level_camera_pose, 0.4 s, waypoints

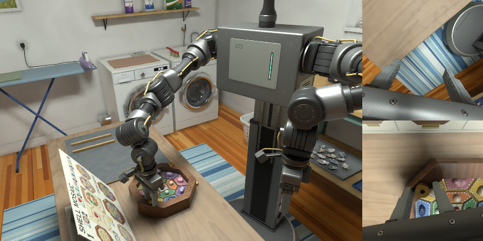R -141 689 725, 0 100 0, -65 0 76, 38. L 272 549 565, -3 100 1, 42 0 91, 80. Base. Camera 763, -2 46 89, 100 5 0
R465672431500600500435500576038 L568637391497600501542500591080 B500500500

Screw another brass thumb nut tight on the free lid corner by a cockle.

R465672431500600500400500508038 L568637391497600502543500590080
